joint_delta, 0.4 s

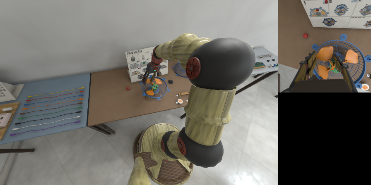R joints 2 -2 29 99 13 54 -26, 522 32 160, 0 19 -98, 27 -95 -18, 61. Torso joints 115. Base. Camera 43 181 791, 51 -8 -86, -15 -99 0

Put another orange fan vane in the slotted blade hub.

R500501504502502492498491 B500500500
